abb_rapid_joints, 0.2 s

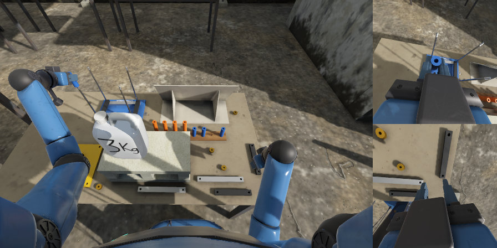R joints 17 -9 132 0 -109 -34, 389 -311 139, 23 -7 -97, 27 -95 14, 40. L joints 34 39 87 28 -79 -27, 706 511 343, 81 -1 -59, -1 -100 0, 21. Torso joints 634. Base. Head 0 54. Camera 103 0 830, 58 0 -81, 0 -100 0
T_ROB_R: MoveAbsJ [17.4,-8.6,131.7,0.1,-108.9,-34.2], vmax, fine, tool0;
T_ROB_R: g_MoveTo 40.0;
T_ROB_L: MoveAbsJ [33.7,39.0,86.9,27.6,-78.8,-27.3], vmax, fine, tool0;
T_ROB_L: g_MoveTo 20.9;
Set_torso [633.7];
Set_base [0.0,0.0,0.0];
Set_head [0.1,54.3];

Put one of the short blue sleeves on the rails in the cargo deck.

T_ROB_L: MoveAbsJ [33.7,38.6,86.8,27.6,-78.4,-27.6], vmax, fine, tool0;
T_ROB_L: g_MoveTo 0.0;
Set_base [0.1,0.0,0.0];
